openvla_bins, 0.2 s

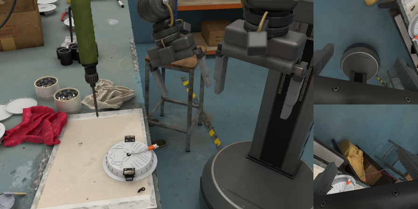R 71 -44 778, 35 90 26, 85 -19 -49, 110. L 161 -12 528, 0 82 57, -79 -35 50, 110. Camera 1327, 0 -82 -57

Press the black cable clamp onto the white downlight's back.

123 128 121 131 106 144 255 128 128 128 128 128 128 255
